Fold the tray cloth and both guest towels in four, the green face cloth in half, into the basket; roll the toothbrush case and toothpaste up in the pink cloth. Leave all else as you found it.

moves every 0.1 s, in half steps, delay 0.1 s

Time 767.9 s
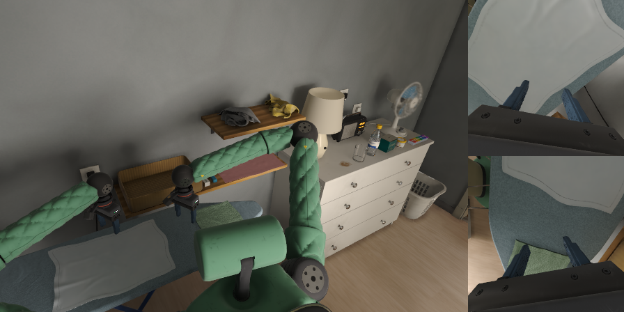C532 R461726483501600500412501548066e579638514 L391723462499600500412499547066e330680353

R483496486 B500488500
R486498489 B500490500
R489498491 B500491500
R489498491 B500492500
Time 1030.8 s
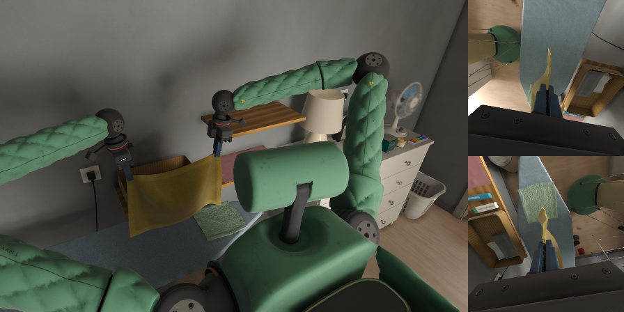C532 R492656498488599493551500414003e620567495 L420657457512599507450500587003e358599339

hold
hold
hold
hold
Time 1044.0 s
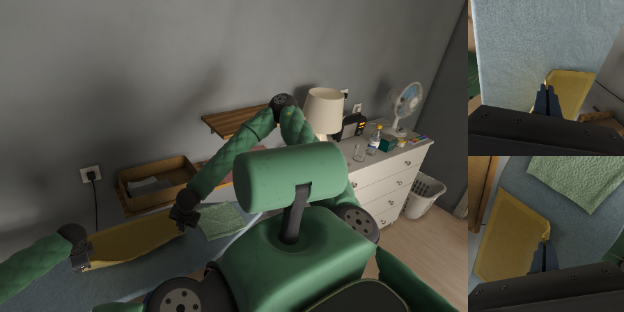C532 R459730469481595526594526477003e558616521 L381730423486595530452468582003e355648289

R518534471503494500500e487566510 L519532469
R518536468503494500500e494578513 L521532471
R518534471503494500500e504590514 L518532471502500501500
R517530475e507584511 L517530475
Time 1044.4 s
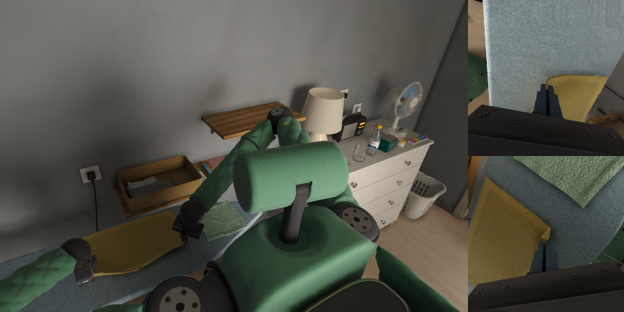C532 R463738463480594527595526481003e557631524 L384738417486594531453466581003e357650285

R517526478502496501500e498558503 L516526477
R514516483e493530499 L511516483
R507510488500498500500 L509510489
R505506494 L505504494
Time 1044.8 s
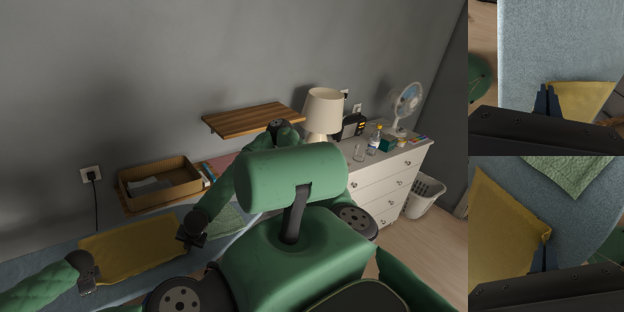C532 R466744459479594528595526483003e558643525 L387744413485594531453466581003e358652281

hold
hold
hold
R504498498
R505498497
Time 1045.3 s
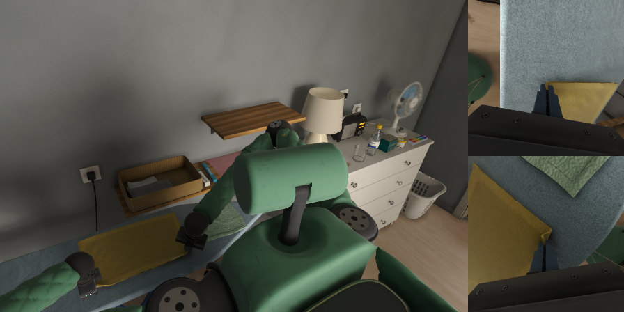C532 R466745458480594528595526483003e558644525 L387745412485594531453466581003e358653281

R509498492e502516501 L504498498
R513498490e504526501
R516498490e510534503 L504498498e499500507
R516498490500500500510e510534503 L502496497500500500510
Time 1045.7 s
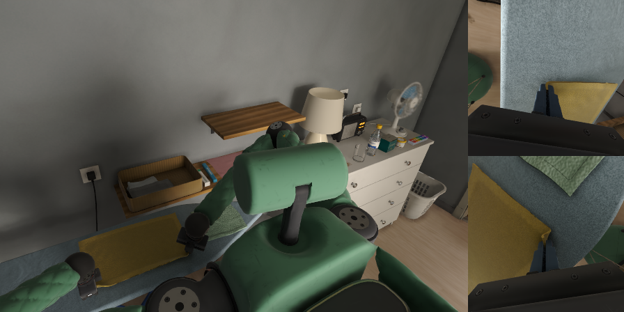C532 R467745457480594528595526483003e560648526 L387745412485594531453465581003e358652281

R517498488e506526502 L505498494
R516494490500498500520 L505494494500500500521
R517494491 L506492489
R518488494500500500504 L506486489502500501503
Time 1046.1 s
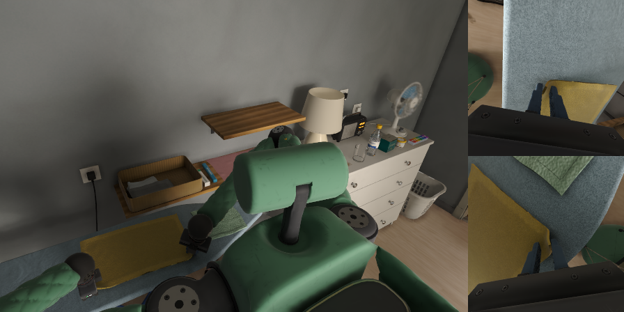C532 R471745454480594527595525484023e562651527 L388745411486594531453466581024e359653279

R518480494 L507478491
R515470494500500500506 L507470491500500500506
R511460499e507472501 L507460495
R506452502501500498504e506462502 L506452499500498500504
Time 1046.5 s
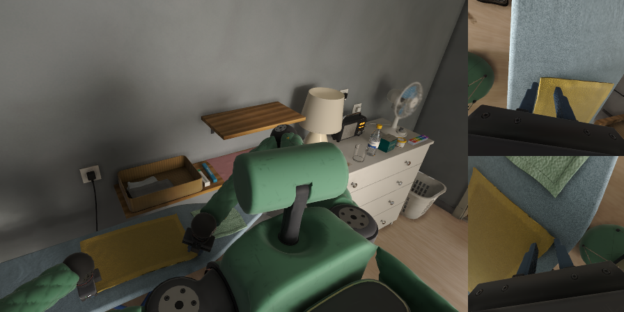C532 R473741453480594527595525484033e564649527 L389741409485594531453466581033e360654276

R495452506500496497500e501462498 L512456504498492499500
R484462513498492496500 L514466508497486495500
R474470526497490495500 L516476515495480493500
R468478531497488495504 L520486516496474492504
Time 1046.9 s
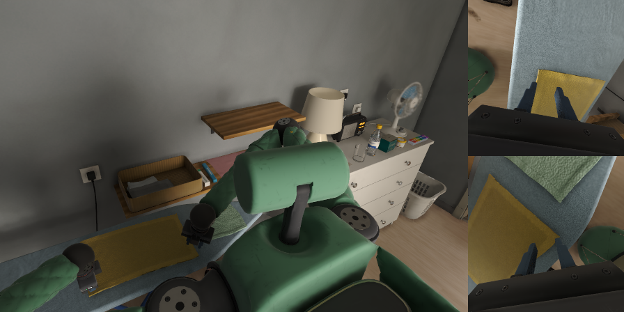C532 R472732455481594527596524487037e565641527 L390732410485594529447467579037e360652277

R463478534496486492500e492478497 L523488519495470491500
R464480533496486492500e488478496 L525488517495470491500
R462478531496486492500e490482497 L525488517495470491500
R464480533496486492504e490488497 L525490517495472491504
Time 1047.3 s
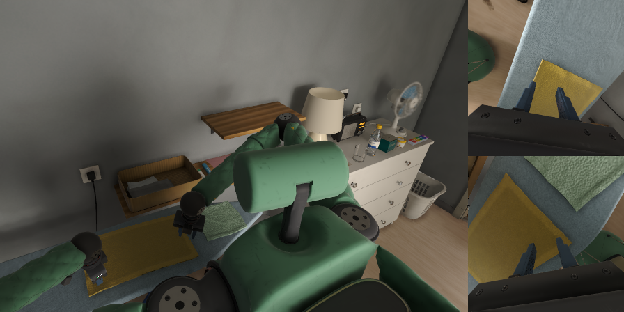C532 R464728462484596522598517495041e565636526 L394730414486596523430474567041e356649287

R464478533495486493500e488490496 L523490516495472491500
R464478533495486493500 L525488517495470491500
R464480533498486493500 L525488517495470491500
R464480533498486493505 L525488517495472491505
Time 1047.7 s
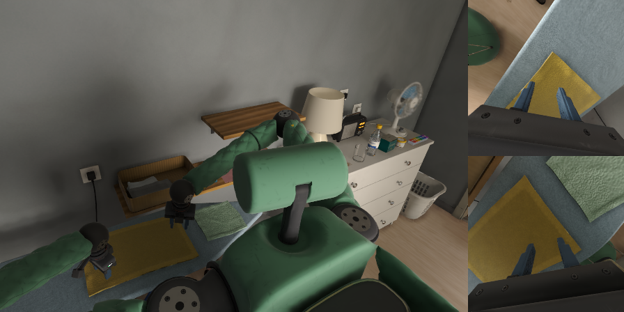C532 R454723471488598516599511507045e562632525 L400728418489598515414483548045e352647300

R462480531496486492500 L525490517495472491500
R462482531495486493500 L526490518496470492500
R455488528497486495500e465504493 L528492520496470492500e490488554
R450498524497486495500e452508490 L531496519496470492500e494488556
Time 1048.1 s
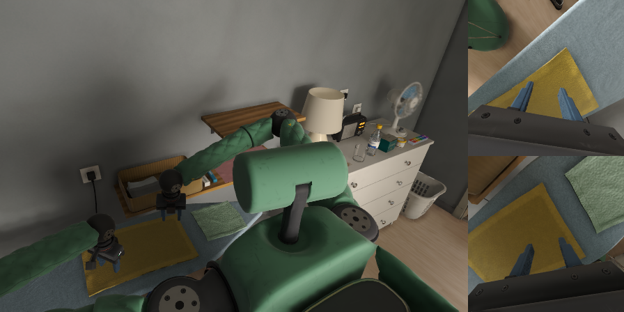C532 R445720478492599512598505517050e558631524 L405727422493599510404491528050e350645309

R444506519497486495500 L531500519497470495500
R442512515497486498500 L533502519498470496500
R439514513497488498500 L535504520498470496500
R439514513497488498500 L535504520497470498500
